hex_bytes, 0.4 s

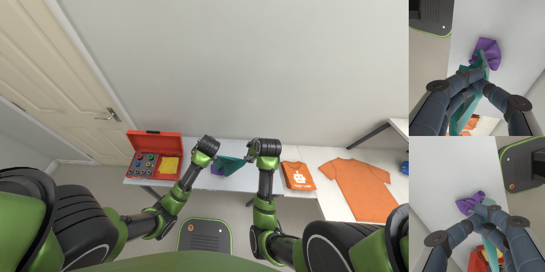R 236 676 344, -13 99 1, -29 -3 -96, 0, tips 0 1 144, 12 5 148, -12 -3 144. L 48 683 356, 17 99 -1, -9 2 100, 0, tips 0 3 145, 12 0 146, -12 -3 148. Base. Camera 951, 0 81 59, 100 0 0

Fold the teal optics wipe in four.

83D7F68137FA7E2828FFF8008008008008008008008008007C87FC7E880083E828FFF800800800800800800800800800800800800
